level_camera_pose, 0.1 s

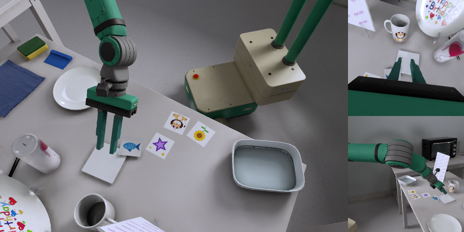R -195 643 268, -21 76 -61, -95 0 32, 30. Camera 718, 0 87 50, 100 0 0
R451661317479576439405500532030

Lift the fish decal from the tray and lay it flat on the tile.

R458664323488577438402500518030
